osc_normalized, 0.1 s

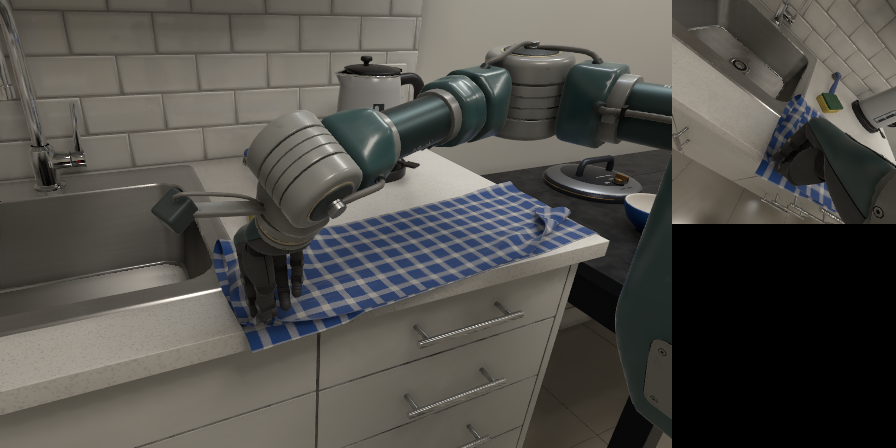R 396 265 27, -4 -1 -100, 100 0 -4, 0, tips 14 41 125, 22 52 126, 4 46 125, -13 47 122, -28 49 109. Camera -32 380 354, 81 -39 -44, -41 -91 3

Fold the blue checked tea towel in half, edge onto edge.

[-0.010, 0.005, 0.000, 0.000, 0.000, 0.000, 0.64, -0.002, -0.065, 0.009, 0.001, 0.056, 0.004, 0.002, 0.043, 0.000, 0.003, 0.037, 0.000, -0.005, 0.045, 0.000]
